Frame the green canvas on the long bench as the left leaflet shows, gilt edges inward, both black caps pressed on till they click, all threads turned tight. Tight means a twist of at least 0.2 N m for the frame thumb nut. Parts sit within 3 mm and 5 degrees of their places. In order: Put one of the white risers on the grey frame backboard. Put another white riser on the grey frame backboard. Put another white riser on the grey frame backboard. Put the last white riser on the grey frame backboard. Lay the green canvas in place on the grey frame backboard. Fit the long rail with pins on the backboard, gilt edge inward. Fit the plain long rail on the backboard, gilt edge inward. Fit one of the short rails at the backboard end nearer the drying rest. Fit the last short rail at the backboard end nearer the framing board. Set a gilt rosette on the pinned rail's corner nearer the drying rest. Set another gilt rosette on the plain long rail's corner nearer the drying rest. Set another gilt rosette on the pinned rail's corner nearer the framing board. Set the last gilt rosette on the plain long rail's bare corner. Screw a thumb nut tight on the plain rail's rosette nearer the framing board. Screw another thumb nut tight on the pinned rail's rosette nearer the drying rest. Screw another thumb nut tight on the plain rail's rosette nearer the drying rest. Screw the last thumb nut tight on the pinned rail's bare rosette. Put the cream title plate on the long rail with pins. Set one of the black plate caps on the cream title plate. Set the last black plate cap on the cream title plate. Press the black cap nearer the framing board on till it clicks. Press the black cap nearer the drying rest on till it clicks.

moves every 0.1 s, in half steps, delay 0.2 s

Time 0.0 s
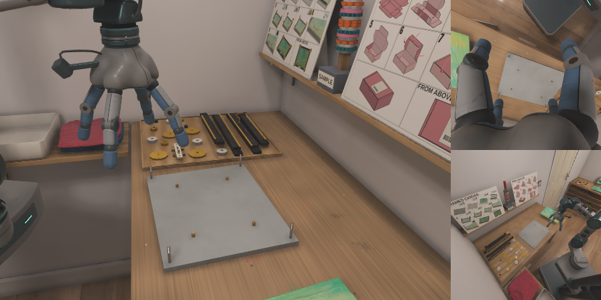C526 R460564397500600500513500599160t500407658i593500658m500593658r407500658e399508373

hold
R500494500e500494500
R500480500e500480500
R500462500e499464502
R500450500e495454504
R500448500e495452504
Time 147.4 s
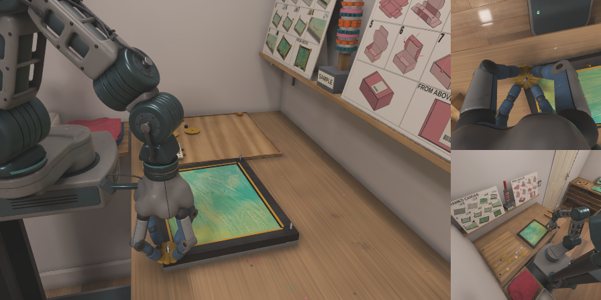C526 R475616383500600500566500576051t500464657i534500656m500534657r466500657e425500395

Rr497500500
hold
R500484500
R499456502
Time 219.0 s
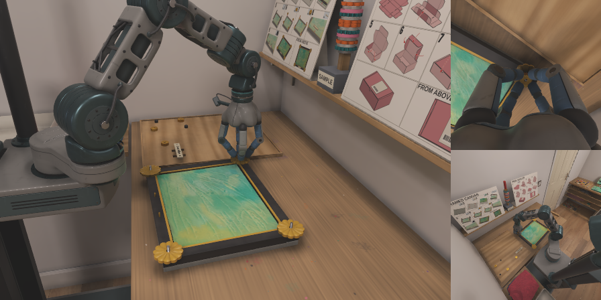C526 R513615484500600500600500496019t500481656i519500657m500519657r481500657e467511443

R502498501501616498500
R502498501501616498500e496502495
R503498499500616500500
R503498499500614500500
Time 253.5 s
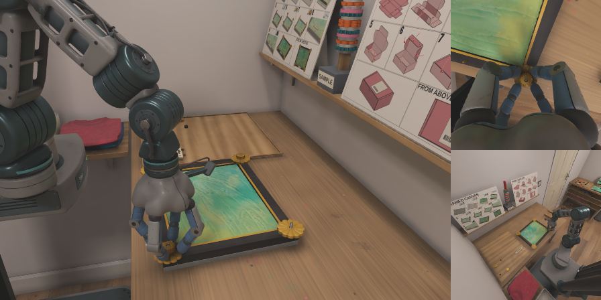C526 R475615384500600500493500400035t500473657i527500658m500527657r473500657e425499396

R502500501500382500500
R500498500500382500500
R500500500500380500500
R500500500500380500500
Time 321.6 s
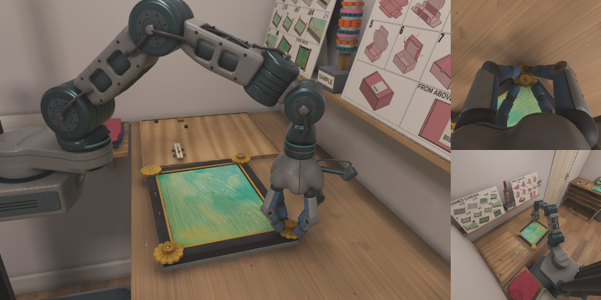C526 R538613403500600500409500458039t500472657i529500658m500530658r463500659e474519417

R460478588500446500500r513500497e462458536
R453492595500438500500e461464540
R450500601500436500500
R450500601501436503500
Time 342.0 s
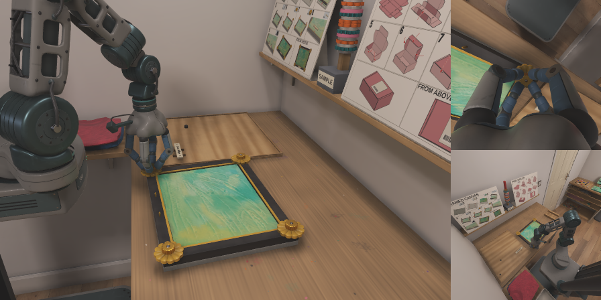C526 R451615464500600500519500598019t500481657i520500657m500519657r481500657e423498422

R500498500500616500500
R500498500500616500500
R500498500500616500500
R500498500501614498500
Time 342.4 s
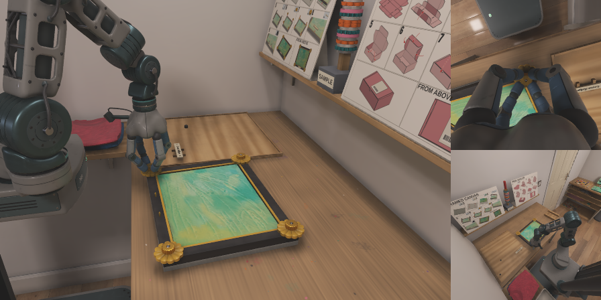C526 R451615464500600500586500551019t500481657i520500657m500519657r481500657e422499422

R500498500500614500500
R500498500500616500500
R500498500500616500500e490506497
R500498500501616498500
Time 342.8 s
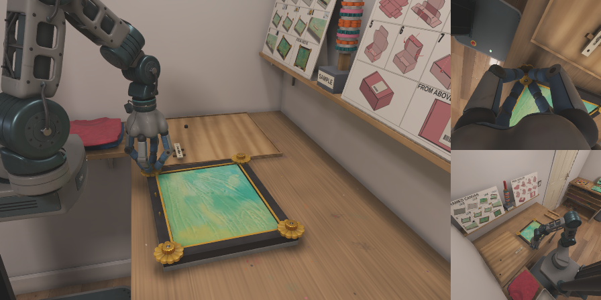C526 R450615464500600500596500472019t500481657i520500657m500519657r481500657e421499422

R500498500501616498500
R500498500500616500500
R500498500500616500500
R500498500500614500500
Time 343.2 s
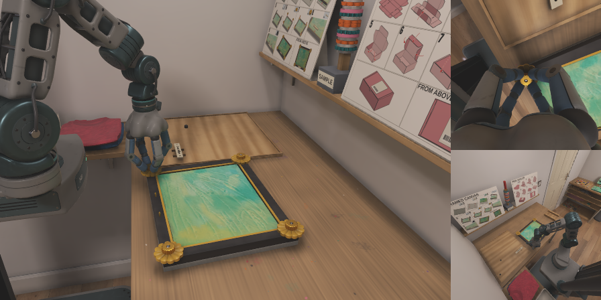C526 R450615464500600500543500410019t500481657i520500657m500519657r481500657e420500421

R500498500500608500500
R500498500500570500500
hold
R500498500500504500500t500514493i480499490m501479489r519499490
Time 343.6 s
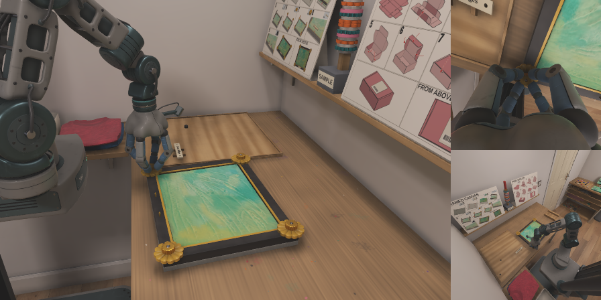C526 R450615464500600500474500403019t500481657i520500657m500519657r481500657e419501421

Rt500512494i483499492m501483491r515499492
Ri483499492m501483491r515499492
Ri483499492m501483491r515499492
Rt500509496i487499494m501487494r512499494
Rt500503499i496500498m500495498r504500498
R500498500500498500500t500499500i501500500m500501500r499500500
R500498500500496500500t500497500i503500500m500503500r497500500
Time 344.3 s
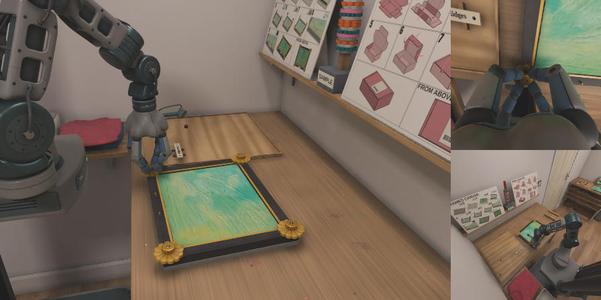C526 R450615464500600500463500407021t500480658i520500658m500520658r480500657e419501421

R500498500500488500500t500495500i505500500m500505500r495500500
R500500500500452500500t500493499i507500499m500507499r493500500e497502498
R500500500500410500500t500495500i504500500m500505500r495500501
R500500500500390500500r498500500
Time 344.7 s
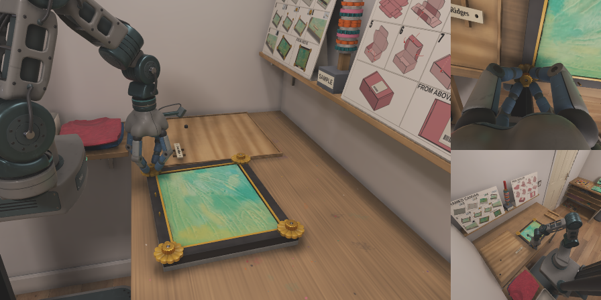C526 R450614464500600500470500405029t500476658i524500658m500524658r476500657e419501421

R500500500500386500500
R500500500500384500500
R498500499500384500500
R500500500500384500500
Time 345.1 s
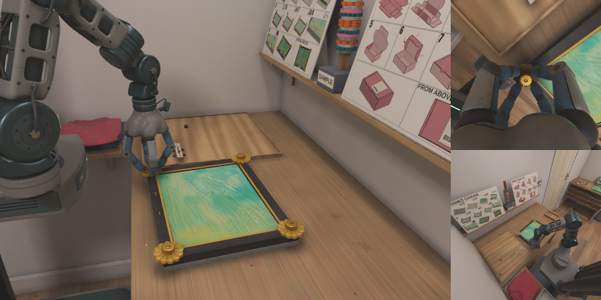C526 R450615464500600500555500416037t500472658i527500658m500528658r473500657e420500421

R500500500500384500500
R500500500500386500500
R500500500500386500500
R502498501500384500500
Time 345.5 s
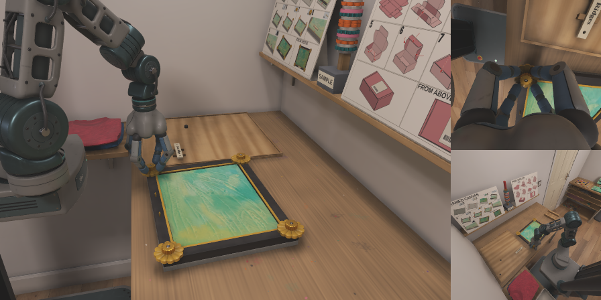C526 R450615464500600500599500485037t500472658i527500658m500528658r473500657e421499421

R500500500498384499500e499500502
R500500500498384499500
R500500500500386500500
R500500500500386500500
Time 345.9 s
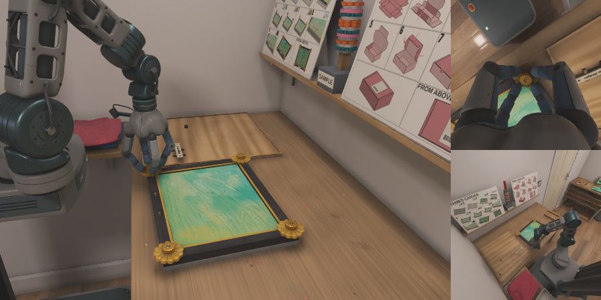C526 R450615464500600500584500554037t500472658i527500658m500528658r473500657e422499421

R500500500500384500500
R500500500500384500500
R500500500500386500500
R500500500500386500500
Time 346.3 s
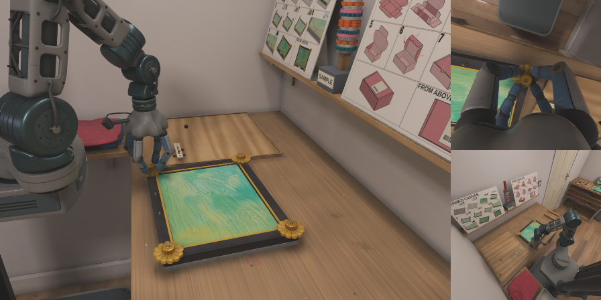C526 R450614464500600500516500599037t500472658i527500658m500528658r473500657e422498422

R498500499500384500500
R500500500500384500500
R500500500501384498500
R500500500501386498500
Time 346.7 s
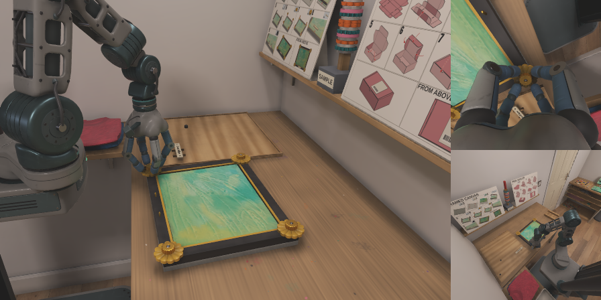C526 R450615464499600500430499572037t500472658i527500658m500528658r473500657e423498422

R500500500500386500500
R500500500498384499500
R500500500498384499500
R500500500500386500500
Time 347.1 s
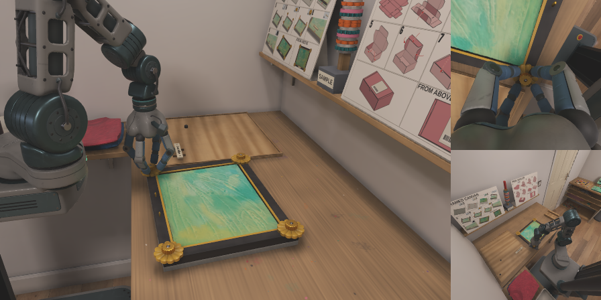C526 R450615464500600500400500497037t500472658i527500658m500528658r473500657e424497422

R502500501500392500500
R500500500501430498500
hold
R500500500500496500500
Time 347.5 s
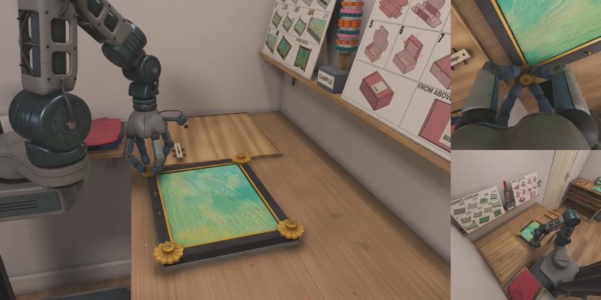C526 R451615464500600500426500432037t500472658i527500658m500528658r473500657e424497423

hold
hold
Rt500506500i495500500m500495500r504500501
R500500500500502500500
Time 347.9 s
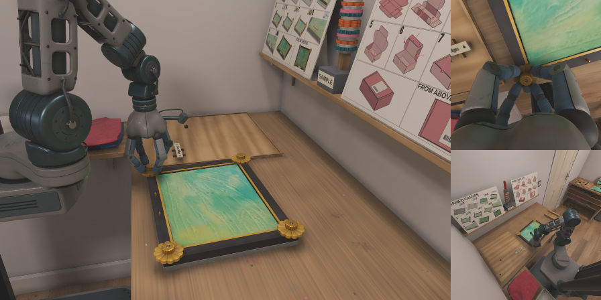C526 R451615464500600500428500431037t500472658i527500658m500528658r473500657e424497423

R500500500500504500500t500506500i495500500m500494500r505500500
R500500500500512500500t500506500i494500500m500494500r506500500
R498500499500550500500t500506500i495500500m500494500r506500500e494504494
R500500500500590500500t500502499i499500499m500498499r501500499
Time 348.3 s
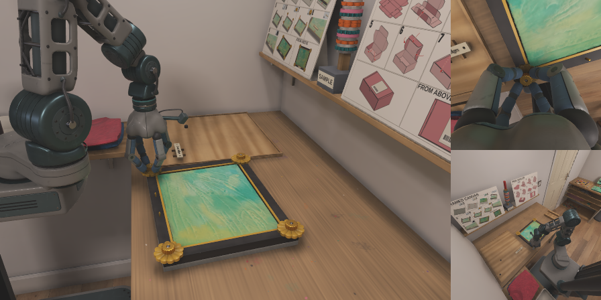C526 R451615464500600500426500433025t500479658i522500658m500522658r478500658e424497423

R498500499500610500500t500507496i490500495m500490495r509500495
R500500500500616500500t500513493i481500490m500481490r519500490
R500500500500616500500t500517491i476500486m500476486r524500486
R500498500500616500500r523500487
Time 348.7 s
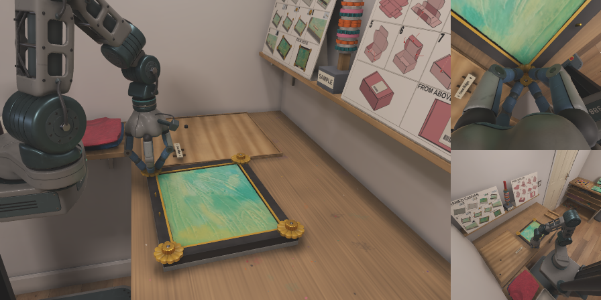C526 R451615464500600500400500500021t500481658i520500657m500520658r480500657e423498422

R500498500500616500500i477500487
R500498500500616500500
R500498500500614500500e493504496
R500498500500614500500
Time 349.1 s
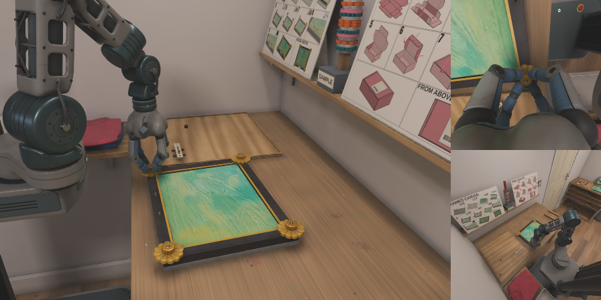C526 R451615464500600500425500567020t500481657i519500657m500520657r481500657e423498422

R500498500500616500500
R500498500500616500500
R500498500500616500500
R500498500500616500500
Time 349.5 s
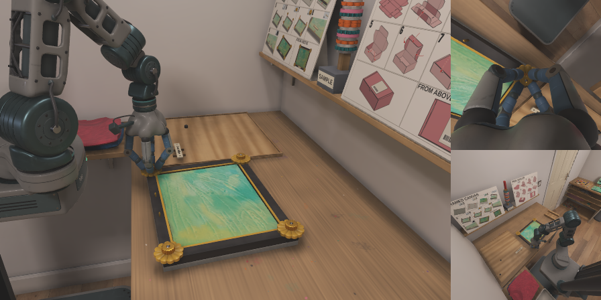C526 R451615464500600500509500600020t500481657i519500657m500520657r481500657e423498422

R500498500500616500500
R500498500500616500500
R500498500500616500500e490504494
R500498500500616500500
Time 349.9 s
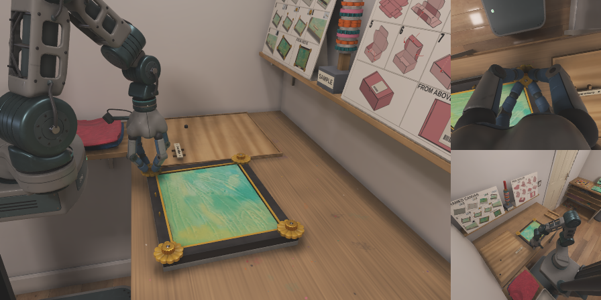C526 R450615464500600500573500568020t500481657i519500657m500520657r481500657e423499422

R498498499501616498500
R500498500500614500500
R500496500500614500500
R500496500500616500500
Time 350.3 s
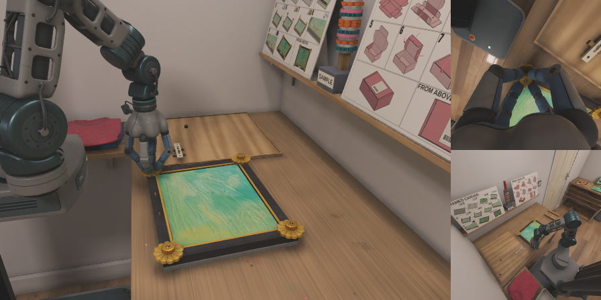C526 R450615464500600500600500492020t500481657i519500657m500520657r481500657e421500422

R500498500501616498500
R500498500501616498500
R500496500500616500500e489506496
R500496500500616500500
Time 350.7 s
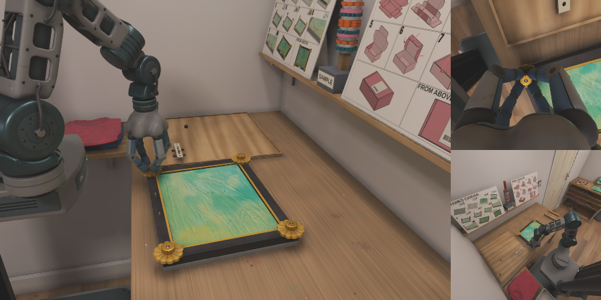C526 R450615464500600500552500415020t500481657i519500657m500520657r481500657e421500422

R498496499500616500500
R500498500500608500500
R500496500500568500500
R500496500501526498500
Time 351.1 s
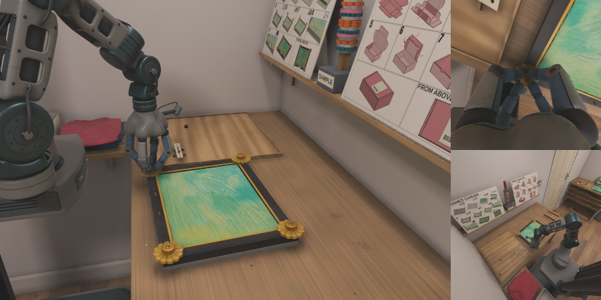C526 R451615464499600500474500404020t500481657i519500657m500520657r481500657e419501421

hold
R500496500500500500500
hold
hold
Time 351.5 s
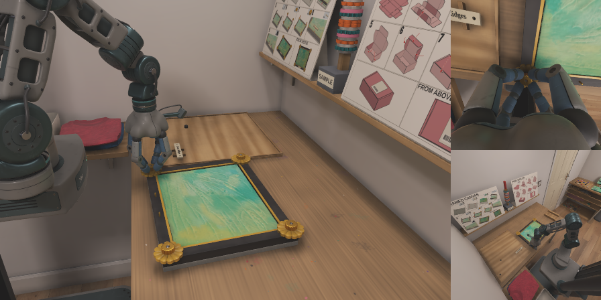C526 R451615464500600500463500407020t500481657i519500657m500520657r481500657e419501421

hold
hold
R500494500
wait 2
Rt500508496i488500494m500488494r512500494
Rt500499500i501500500m500500501r501500500
R500494500500498500500t500498500i502500500m500502500r498500500
R500494500500488500500t500496500i504500500m500504500r496500500
R500496500500450500500t500493500i506500500m500506499r493500500
R498500499500410500500t500494500
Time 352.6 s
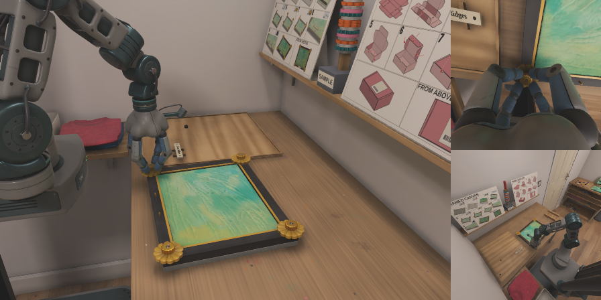C526 R451614464500600500464500407024t500479657i522500657m500522658r478500658e419501421

R498502499500390500500r497500500
R500500500500386500500
R500500500500384500500
R500500500500384500500
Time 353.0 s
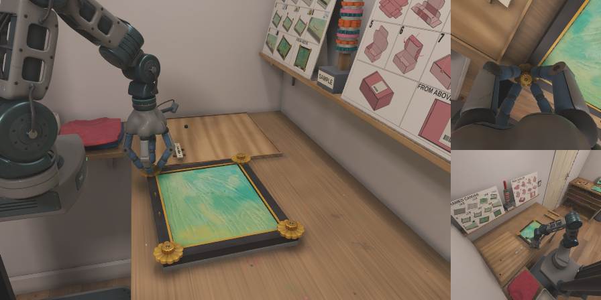C526 R450614464500600500526500404036t500472657i527500658m500527657r473500658e420500421

R500500500500384500500e500500500
R500500500500384500500
R498500499500386500500
R500500500500386500500
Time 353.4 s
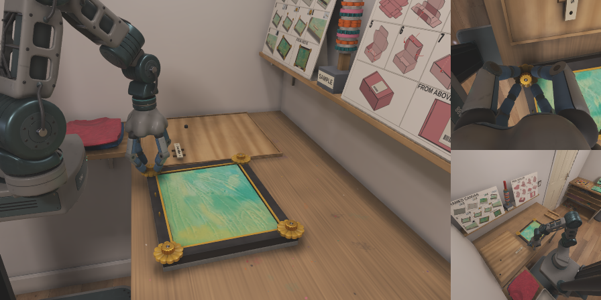C526 R451614465500600500589500455036t500472657i527500658m500528657r473500658e421500421

R500500500500384500500
R500500500500384500500
R500500500500386500500
R500500500498386499500
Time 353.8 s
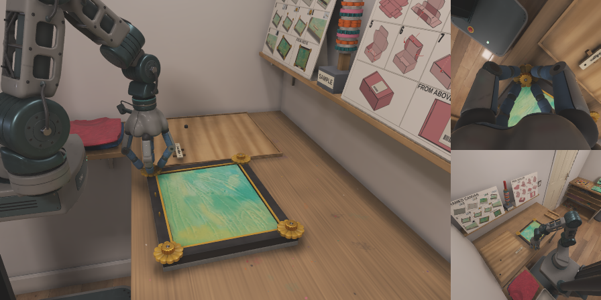C526 R450614464500600500597500526036t500472657i527500658m500528657r473500658e421499421

R500498500501384498500
R500500500500384500500
R500500500500384500500
R500500500500386500500
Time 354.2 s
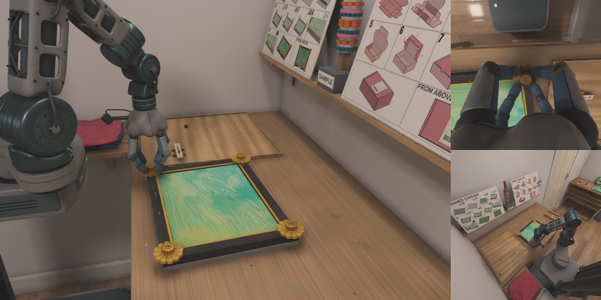C526 R450614464500600500546500589036t500472657i527500658m500528657r473500658e422498421

R500500500500386500500
R500500500498384499500
R500500500498384499500e496504500
R500500500500386500500
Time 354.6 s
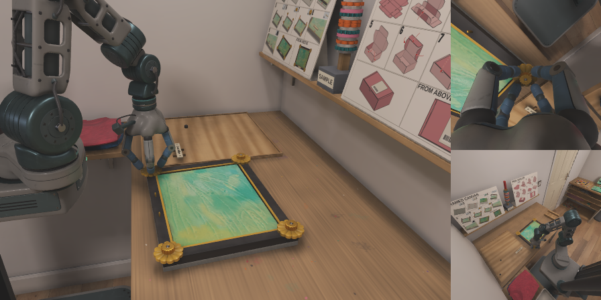C526 R450614464499600501465499594036t500472657i527500658m500528657r473500658e423498422

R498500499500386500500
R502500501501384498500
R502500501501384498500
R501500498500386500500
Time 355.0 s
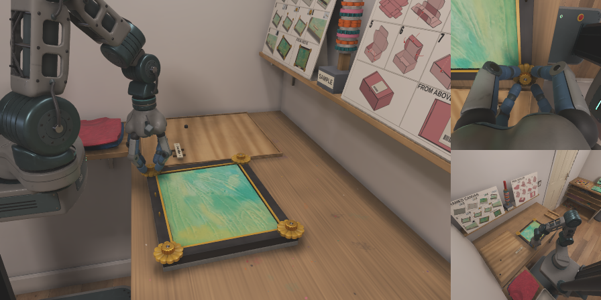C526 R450614464500600500404500528036t500472657i527500658m500528657r473500658e423498422

R500500500500386500500
R499500502500392500500
R498500499500430500500
R500500500500472500500
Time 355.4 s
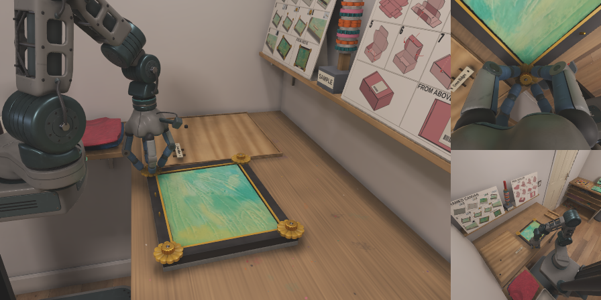C526 R451614464500600500415500448036t500472657i527500658m500528657r473500658e423497422

hold
R500500500
hold
hold
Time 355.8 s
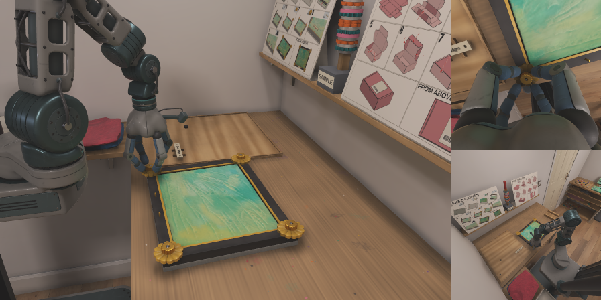C526 R450614465500600500428500431036t500472657i527500658m500528657r473500658e423497422

hold
R501504498
hold
R500502500
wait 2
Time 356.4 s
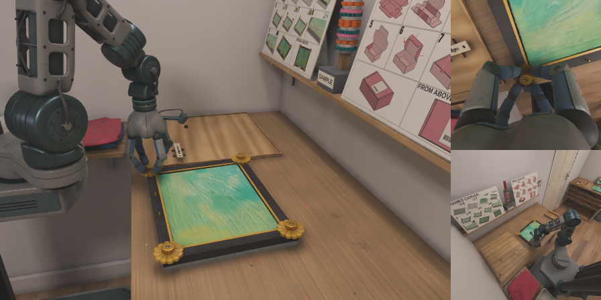C526 R451615464500600500428500431036t500472657i527500658m500528657r473500658e424497422

Rt500505500i495500500m500495500r505500500
R500500500500502500500
R500500500500504500500t500505500i495500500r505500500
R500500500500512500500t500505500i495500500m500495500r505500500
R500500500500548500500t500505500i495500500m500495500r505500500
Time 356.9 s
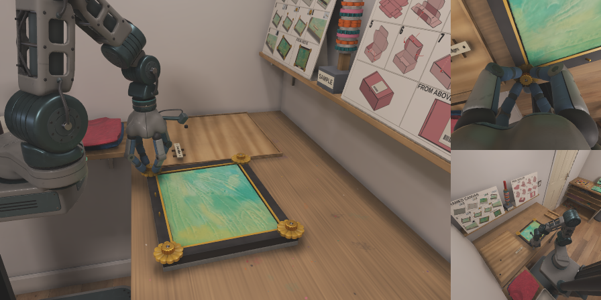C526 R450615464500600500427500432028t500477657i523500658m500524657r477500658e424497422

R500500500500590500500t500501500i499500500m500495500r505500500e491508495
R500500500500612500500t500504498i494500497m500495497r506500497
R498500499500616500500t500510495i484500492m500486492r515500492
R500502500499614502500t500516491i476500486m500478487r523500486
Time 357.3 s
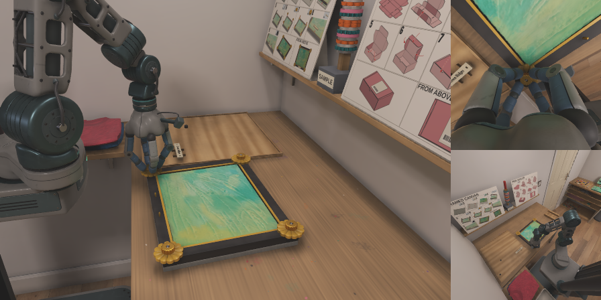C526 R450615464500600500402500479023t500479658i521500658m500521658r480500658e422498422

R500500500500614500500t500516491i476500486m500478487r524500486
R498498499500616500500t500515492r523500487
R498498499500616500500i477500487m500479488
R500498500500616500500
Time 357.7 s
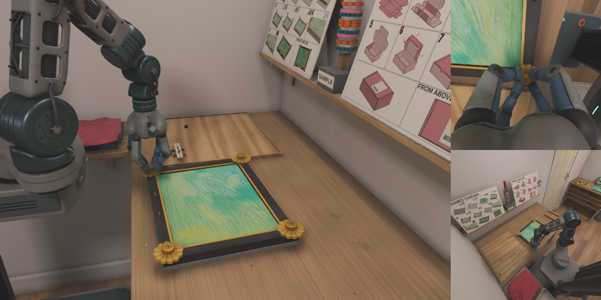C526 R451615464500600500413500549020t500481657i520500657m500519656r481500657e423499422

R500498500500616500500
R500498500500616500500
R498498499500616500500
R498498499502614501500e492506498
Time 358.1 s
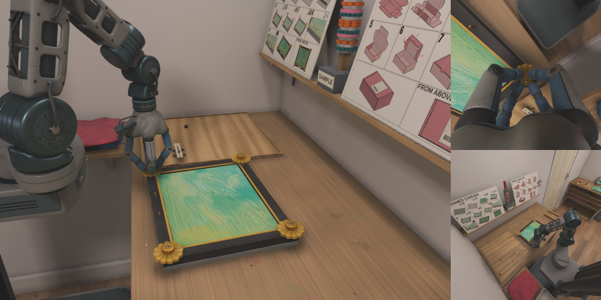C526 R451615464500600500478500598020t500481657i520500657m500519656r481500657e422499422

R500498500502614501500
R500498500500616500500
R499498502499616502500
R500498500502616501500
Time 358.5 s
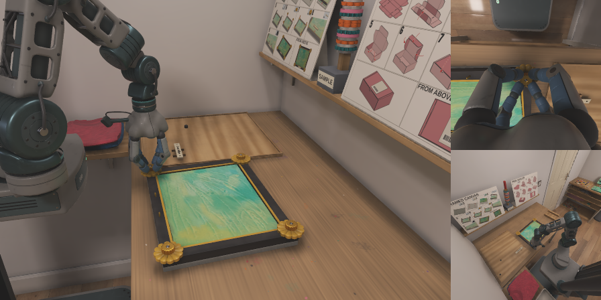C526 R450615464500600500566500575020t500481657i520500657m500519656r481500657e421499422

R500498500502616501500
R500498500500616500500
R500498500500616500500e490508497
R500498500500616500500
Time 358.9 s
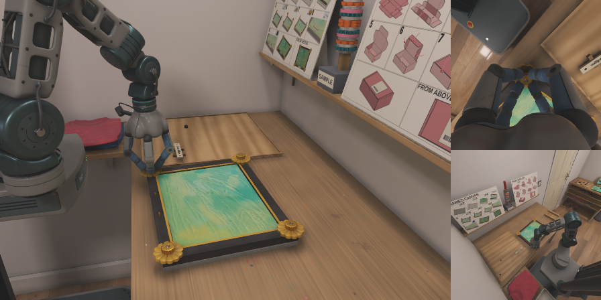C526 R450615464500600500599500512020t500481657i520500657m500519656r481500657e421500422

R500498500500614500500
R500498500500614500500
R500498500501616498500
R500498500501616498500
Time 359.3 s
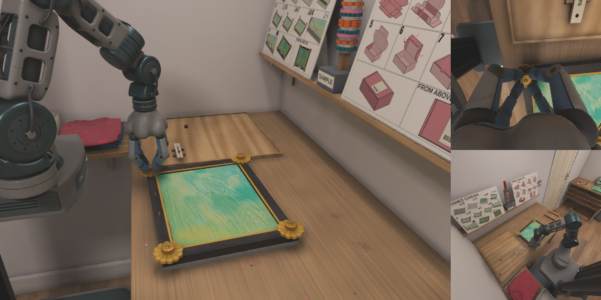C526 R450615464500600500576500435020t500481657i520500657m500519656r481500657e420501422

R500498500500616500500e489506496
R500498500500616500500
R500498500500608500500
R500498500500570500500
